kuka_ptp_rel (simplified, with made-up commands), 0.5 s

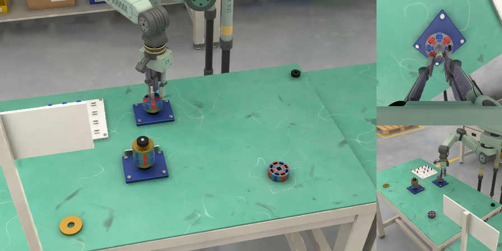R joints 99 105 -82 126 -73 87 74, 540 -208 80, 0 0 -100, -72 -70 0, 23. Torso joints 618. Base. Camera 1831 -388 1088, -73 16 -67, 21 98 0

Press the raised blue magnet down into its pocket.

PTP_REL {A1 1.60, A2 0.51, A3 1.66, A4 -0.35, A5 1.39, A6 1.07, A7 -1.56}
